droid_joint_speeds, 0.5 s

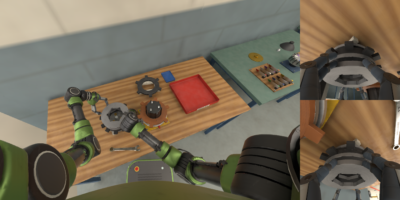R joints -52 3 97 -35 -72 -98, 428 145 915, 14 32 -94, -94 35 -2, 61, tips 0 -40 145, 12 40 146, -12 37 146. L joints 27 17 79 47 -92 128, 527 329 910, -21 -34 -92, 81 -59 3, 60, tips 0 39 145, 12 -39 147, -12 -37 146. Torso joints 728. Base. Camera 103 0 1718, 52 -2 -85, -3 -100 0

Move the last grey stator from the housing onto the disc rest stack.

[0.01, -0.09, 0.05, 0.01, 0.03, 0.02, 0.49, 0.000, -0.002, -0.001, 0.000, 0.000, 0.000, 0.000, 0.006, 0.001, 0.04, 0.09, -0.15, 0.00, 0.01, -0.07, 0.49, 0.000, 0.003, 0.002, 0.000, 0.000, 0.000, 0.000, -0.004, 0.001, 0.000, 0.000, 0.000, 0.000]
